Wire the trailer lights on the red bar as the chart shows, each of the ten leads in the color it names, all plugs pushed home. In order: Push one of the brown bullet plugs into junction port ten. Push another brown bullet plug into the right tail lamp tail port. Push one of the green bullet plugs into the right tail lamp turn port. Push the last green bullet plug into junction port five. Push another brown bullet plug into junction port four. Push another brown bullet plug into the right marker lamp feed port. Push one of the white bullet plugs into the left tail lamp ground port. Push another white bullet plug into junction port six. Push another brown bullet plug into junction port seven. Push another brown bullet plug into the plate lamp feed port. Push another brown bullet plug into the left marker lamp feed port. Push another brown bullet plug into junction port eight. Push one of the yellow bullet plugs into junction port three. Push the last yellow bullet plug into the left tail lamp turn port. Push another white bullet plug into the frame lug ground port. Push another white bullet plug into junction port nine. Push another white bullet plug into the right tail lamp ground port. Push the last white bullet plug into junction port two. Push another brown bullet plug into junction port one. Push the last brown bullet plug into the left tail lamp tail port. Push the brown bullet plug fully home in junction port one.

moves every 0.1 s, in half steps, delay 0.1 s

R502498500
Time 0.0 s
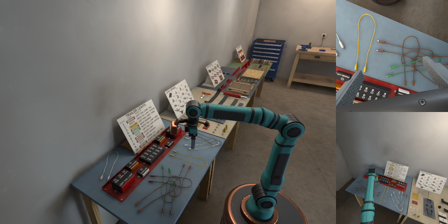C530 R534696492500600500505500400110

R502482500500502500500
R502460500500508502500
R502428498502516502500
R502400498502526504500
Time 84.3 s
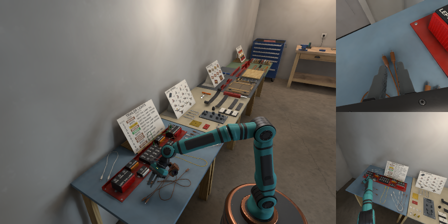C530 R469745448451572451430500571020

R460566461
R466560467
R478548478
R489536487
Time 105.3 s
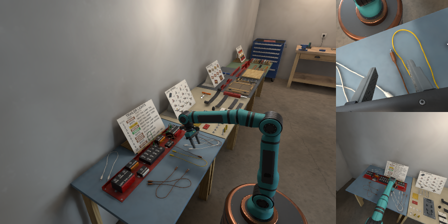C530 R551739535538588470438500422056

R517540487493502491461
R525566482488504486500
R529578480484504483500
R529580480486504484500
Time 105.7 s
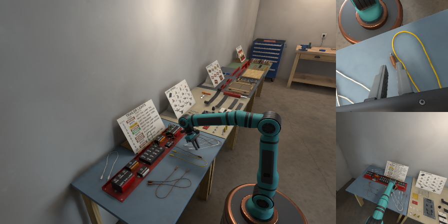C530 R554747533542584465436500423017

R526572481490502489500
R520554484
R514538490
R507520493
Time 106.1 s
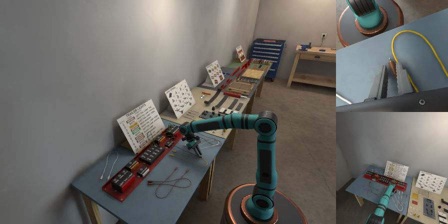C530 R558760530547579460435500424017

hold
hold
R503500499501500498484
hold
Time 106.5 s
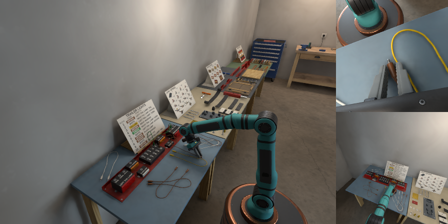C530 R558761530547579460435499424013

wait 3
R502500497
hold
hold
R500476500
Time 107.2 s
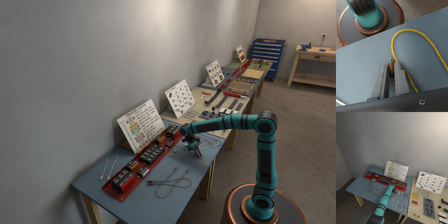C530 R558761530547579460435500424011

R496450502501500503500
R486418510511502509500
R473400516521502516500
R444394528534502524500
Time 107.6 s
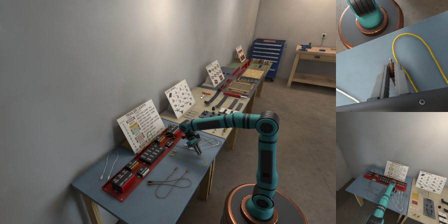C530 R556752531545581463435501424011

R417404542545504530500
R391430555551506536500
R379454560554506542500
R373474561557506546500
